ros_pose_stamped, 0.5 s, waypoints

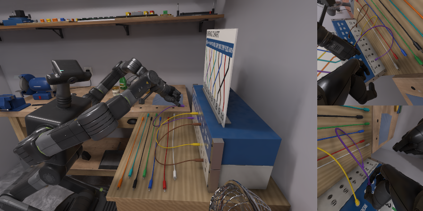R 648 79 163, 81 -17 -56, -1 95 -31, 1, tips 19 34 107, 20 56 109, 7 45 63, -11 43 55, -22 42 51. L 549 245 190, 60 58 -56, -50 81 30, 12, tips 17 -28 107, 18 -66 108, 7 -43 74, -10 -40 66, -21 -39 60. Base. Camera 612 -694 513, -9 91 -41, 100 8 -4
right_pose: {position: {x: 0.6481, y: 0.0788, z: 0.1632}, orientation: {x: -0.077, y: 0.881, z: -0.138, w: 0.446}}
right_gripper: {position: 0.0013}
right_thumb: {thumb_x: 0.0193, thumb_y: 0.0341, thumb_z: 0.1068}
right_index: {index_x: 0.0196, index_y: 0.0558, index_z: 0.1087}
right_middle: {middle_x: 0.0068, middle_y: 0.0449, middle_z: 0.0628}
right_ring: {ring_x: -0.0106, ring_y: 0.0434, ring_z: 0.0555}
right_little: {little_x: -0.0219, little_y: 0.0420, little_z: 0.0507}
left_pose: {position: {x: 0.5495, y: 0.2445, z: 0.1902}, orientation: {x: -0.173, y: 0.866, z: 0.255, w: 0.395}}
left_gripper: {position: 0.0122}
left_thumb: {thumb_x: 0.0175, thumb_y: -0.0277, thumb_z: 0.1065}
left_index: {index_x: 0.0176, index_y: -0.0664, index_z: 0.1080}
left_middle: {middle_x: 0.0065, middle_y: -0.0434, middle_z: 0.0744}
left_ring: {ring_x: -0.0100, ring_y: -0.0400, ring_z: 0.0661}
left_little: {little_x: -0.0210, little_y: -0.0387, little_z: 0.0597}
base: {forward: 0.0000, left: 0.0000, turn_left: 0.000}

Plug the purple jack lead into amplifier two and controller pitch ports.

right_pose: {position: {x: 0.6825, y: 0.0818, z: 0.1428}, orientation: {x: -0.079, y: 0.881, z: -0.137, w: 0.446}}
right_gripper: {position: 0.0000}
right_thumb: {thumb_x: 0.0205, thumb_y: 0.0432, thumb_z: 0.1018}
right_index: {index_x: 0.0205, index_y: 0.0478, index_z: 0.1038}
right_middle: {middle_x: 0.0069, middle_y: 0.0449, middle_z: 0.0629}
right_ring: {ring_x: -0.0108, ring_y: 0.0435, ring_z: 0.0549}
right_little: {little_x: -0.0213, little_y: 0.0421, little_z: 0.0509}
left_pose: {position: {x: 0.5416, y: 0.2487, z: 0.1947}, orientation: {x: -0.200, y: 0.860, z: 0.266, w: 0.386}}
left_gripper: {position: 0.0126}
left_thumb: {thumb_x: 0.0170, thumb_y: -0.0275, thumb_z: 0.1066}
left_index: {index_x: 0.0175, index_y: -0.0666, index_z: 0.1079}
left_middle: {middle_x: 0.0065, middle_y: -0.0434, middle_z: 0.0745}
left_ring: {ring_x: -0.0100, ring_y: -0.0400, ring_z: 0.0659}
left_little: {little_x: -0.0207, little_y: -0.0386, little_z: 0.0598}
base: {forward: -0.0001, left: 0.0000, turn_left: 0.000}
